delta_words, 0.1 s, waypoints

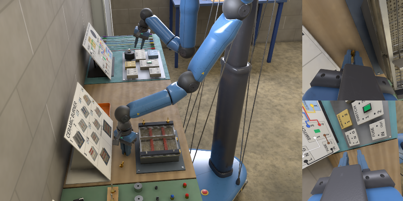R -97 790 1802, -25 95 16, 96 27 -8, 29. L -140 1006 1065, 0 100 0, 85 1 -53, 13. Base. Camera 1841, -1 56 83, 100 2 0

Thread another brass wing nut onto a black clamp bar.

R right 0 tipaway 0 L up 20 cw 1 close 12 B500500500
